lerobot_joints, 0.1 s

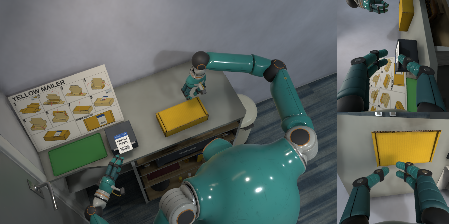R joints 87 38 -58 91 88 -95 -22, 472 -33 996, 0 13 -99, -3 99 13, 14, tips 0 -16 145, 12 15 146, -12 14 146. L joints -24 44 21 108 142 -54 -94, 331 369 943, 70 -71 -1, -1 0 -100, 22, tips 0 20 146, 12 -19 146, -12 -19 146. Torso joints 481. Base. Camera -247 338 2332, 45 -16 -88, -39 -92 -4
{"right_j1.pos": 86.8, "right_j2.pos": 38.1, "right_j3.pos": -58.4, "right_j4.pos": 90.9, "right_j5.pos": 88.1, "right_j6.pos": -94.6, "right_j7.pos": -22.4, "right_grip.pos": 11, "right_thumb_x.pos": 0.0, "right_thumb_y.pos": -16.3, "right_thumb_z.pos": 145.1, "right_index_x.pos": 11.5, "right_index_y.pos": 14.6, "right_index_z.pos": 146.2, "right_middle_x.pos": -11.5, "right_middle_y.pos": 14.4, "right_middle_z.pos": 146.4, "left_j1.pos": -24.1, "left_j2.pos": 43.8, "left_j3.pos": 21.2, "left_j4.pos": 108.2, "left_j5.pos": 142.4, "left_j6.pos": -54.3, "left_j7.pos": -94.1, "left_grip.pos": 17, "left_thumb_x.pos": 0.0, "left_thumb_y.pos": 20.0, "left_thumb_z.pos": 145.6, "left_index_x.pos": 11.5, "left_index_y.pos": -18.6, "left_index_z.pos": 146.3, "left_middle_x.pos": -11.5, "left_middle_y.pos": -18.7, "left_middle_z.pos": 146.2, "t1.pos": 481.4, "forward.pos": 0.0, "left.pos": 0.0, "turn_left.pos": 0.0}

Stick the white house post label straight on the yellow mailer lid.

{"right_j1.pos": 86.8, "right_j2.pos": 38.1, "right_j3.pos": -58.3, "right_j4.pos": 91.0, "right_j5.pos": 88.2, "right_j6.pos": -94.6, "right_j7.pos": -22.5, "right_grip.pos": 11, "right_thumb_x.pos": 0.0, "right_thumb_y.pos": -16.2, "right_thumb_z.pos": 144.9, "right_index_x.pos": 11.5, "right_index_y.pos": 14.9, "right_index_z.pos": 146.3, "right_middle_x.pos": -11.5, "right_middle_y.pos": 14.7, "right_middle_z.pos": 146.5, "left_j1.pos": -23.9, "left_j2.pos": 43.6, "left_j3.pos": 21.0, "left_j4.pos": 108.0, "left_j5.pos": 142.3, "left_j6.pos": -54.2, "left_j7.pos": -94.1, "left_grip.pos": 17, "left_thumb_x.pos": 0.0, "left_thumb_y.pos": 20.3, "left_thumb_z.pos": 145.6, "left_index_x.pos": 11.5, "left_index_y.pos": -19.0, "left_index_z.pos": 146.4, "left_middle_x.pos": -11.5, "left_middle_y.pos": -18.9, "left_middle_z.pos": 146.3, "t1.pos": 481.4, "forward.pos": 0.1, "left.pos": 0.0, "turn_left.pos": 0.0}
